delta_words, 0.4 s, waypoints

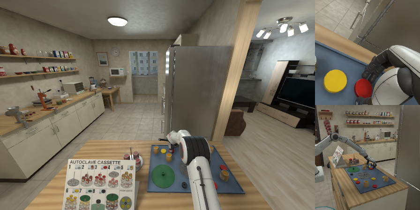R 137 792 798, 0 100 0, 24 0 97, 48, tips 21 31 177, 33 100 178, 9 100 178, -14 57 93, -30 56 84. Base. Camera 819, 0 37 93, 100 0 0

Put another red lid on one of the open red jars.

R left 5 up 25 near 2 tipaway 0 close 16t501507499i500498499m500498499r500500493l501501494 B500500500
